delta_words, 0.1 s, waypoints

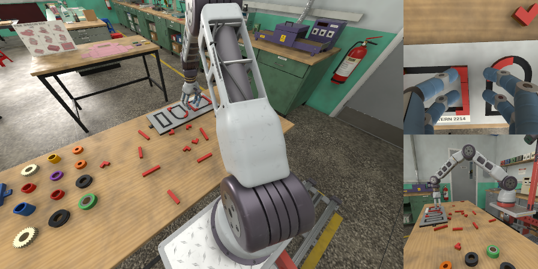R -60 511 715, 0 100 -1, -80 -1 -59, 35, tips 18 -25 147, 18 26 147, -18 25 146, -18 -25 147. Base. Head -36 47. Camera 574, 0 74 68, 100 0 0

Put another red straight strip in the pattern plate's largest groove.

R right 29 up 1 near 76 cw 5 close 1t500499500i500499500m500500501r500500499 B500500500 E501500
